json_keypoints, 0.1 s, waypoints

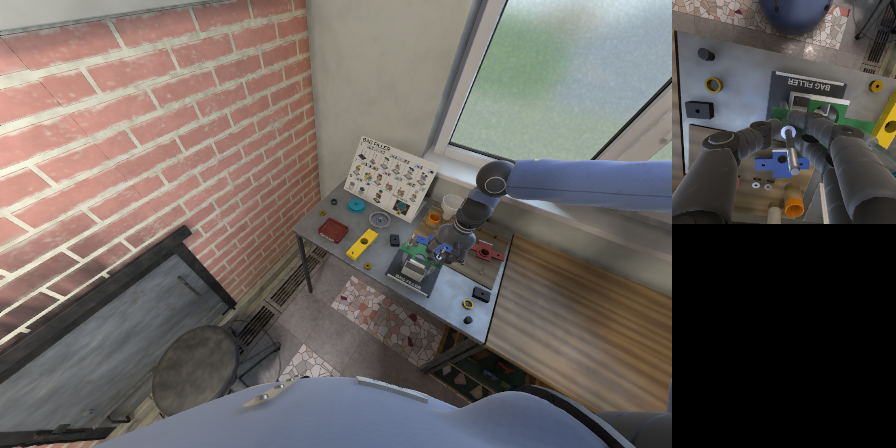R 587 -363 947, -1 5 -100, 43 90 4, 4, tips 0 -14 176, 15 13 178, -15 12 178. Base. Head 2 50. Camera 133 -6 1674, 64 3 -77, 4 -100 -1
{"arm": {"points": [587.2, -368.8, 1066.9, 581.5, -374.1, 946.6, 591.7, -352.6, 947.5], "thumb": [0.0, -13.8, 176.1], "index": [15.2, 13.2, 177.7], "middle": [-15.2, 12.0, 177.6]}, "base": [0.0, 0.0, 0.000], "head": [0.036, 0.873]}

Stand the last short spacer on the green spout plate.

{"arm": {"points": [587.5, -368.8, 1067.0, 579.3, -379.2, 946.4, 594.4, -347.3, 947.8], "thumb": [0.0, -20.1, 176.5], "index": [15.2, 18.1, 178.1], "middle": [-15.2, 18.9, 177.8]}, "head": [0.040, 0.873]}
